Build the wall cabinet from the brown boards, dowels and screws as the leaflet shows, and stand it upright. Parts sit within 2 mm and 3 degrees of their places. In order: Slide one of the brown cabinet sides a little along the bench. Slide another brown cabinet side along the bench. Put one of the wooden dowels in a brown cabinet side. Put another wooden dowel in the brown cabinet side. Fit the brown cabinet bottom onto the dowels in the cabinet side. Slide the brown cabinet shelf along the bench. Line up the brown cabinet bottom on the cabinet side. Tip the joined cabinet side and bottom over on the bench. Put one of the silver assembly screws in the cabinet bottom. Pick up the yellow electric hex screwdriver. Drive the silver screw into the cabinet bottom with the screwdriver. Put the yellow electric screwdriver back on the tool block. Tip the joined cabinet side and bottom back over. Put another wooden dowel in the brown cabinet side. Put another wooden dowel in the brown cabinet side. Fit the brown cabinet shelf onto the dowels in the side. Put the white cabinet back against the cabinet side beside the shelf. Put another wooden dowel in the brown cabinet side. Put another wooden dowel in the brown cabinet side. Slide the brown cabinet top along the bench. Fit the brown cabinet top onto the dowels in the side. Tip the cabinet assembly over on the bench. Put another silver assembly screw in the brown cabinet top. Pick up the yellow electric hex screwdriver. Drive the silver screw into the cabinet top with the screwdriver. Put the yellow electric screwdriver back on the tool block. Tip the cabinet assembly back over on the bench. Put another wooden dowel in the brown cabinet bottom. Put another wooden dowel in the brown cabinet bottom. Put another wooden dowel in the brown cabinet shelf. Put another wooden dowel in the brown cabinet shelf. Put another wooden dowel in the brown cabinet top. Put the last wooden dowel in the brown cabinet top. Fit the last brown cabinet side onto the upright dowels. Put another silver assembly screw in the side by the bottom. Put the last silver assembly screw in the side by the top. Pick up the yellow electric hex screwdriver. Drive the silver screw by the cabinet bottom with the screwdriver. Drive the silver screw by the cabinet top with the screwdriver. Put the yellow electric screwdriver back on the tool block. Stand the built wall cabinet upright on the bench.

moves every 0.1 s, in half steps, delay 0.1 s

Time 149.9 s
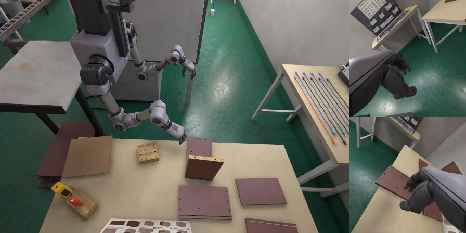C553 R510725386500600501597501477034t515522625i523571626m505571625r487572621l467572610e427723418 L542724522499600499402499522044t515483624i523424625m505424625r487424622l466423610e457723534

B530557419
B531558417
B531559416
B531560414
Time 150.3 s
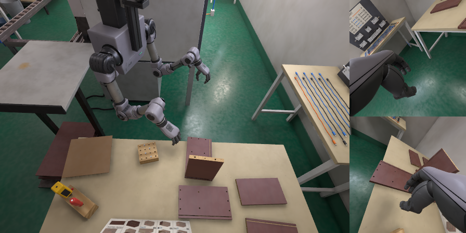C553 R504725386500600502589501454034t515522625i523571626m505571625r487572621l467572610e430723437 L567724510499600500411499545044t515483624i523424625m505424625r487424622l466423610e489723542

B532561412
B531559414
B532559414
B531559415
